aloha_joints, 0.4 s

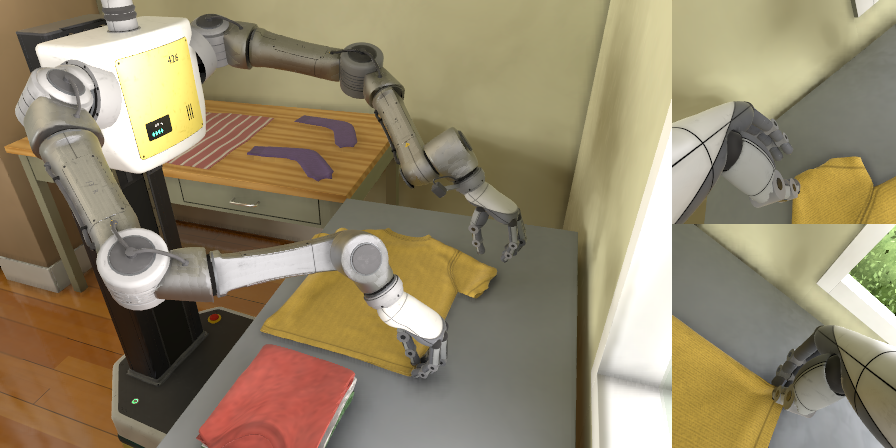R joints 51 37 -53 77 37 -62 48, 788 -219 26, -5 0 -100, 100 4 -5, 0, tips 18 46 133, 25 59 135, 6 58 134, -11 54 131. L joints 78 28 -92 63 54 -48 71, 850 90 71, 1 0 -100, -100 1 -1, 33, tips 15 -26 134, 25 -75 136, 6 -75 135, -11 -76 131. Torso joints 705. Base. Camera 964 -834 700, -39 76 -53, 90 43 -5
[1.360, 0.495, -1.602, 1.103, 0.935, -0.837, 1.238, 0.32, 0.015, -0.026, 0.134, 0.025, -0.075, 0.136, 0.006, -0.075, 0.135, -0.011, -0.076, 0.131, 0.888, 0.640, -0.933, 1.352, 0.647, -1.091, 0.835, 0.00, 0.018, 0.046, 0.133, 0.025, 0.059, 0.135, 0.006, 0.058, 0.134, -0.011, 0.054, 0.131, 0.705, 0.000, 0.000, 0.000]

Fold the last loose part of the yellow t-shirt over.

[1.333, 0.467, -1.605, 1.051, 0.923, -0.809, 1.228, 0.32, 0.015, -0.026, 0.134, 0.025, -0.075, 0.136, 0.006, -0.075, 0.135, -0.011, -0.076, 0.131, 0.888, 0.640, -0.934, 1.351, 0.647, -1.090, 0.835, 0.00, 0.019, 0.056, 0.129, 0.023, 0.051, 0.132, 0.006, 0.056, 0.133, -0.011, 0.054, 0.131, 0.705, 0.000, 0.000, 0.000]
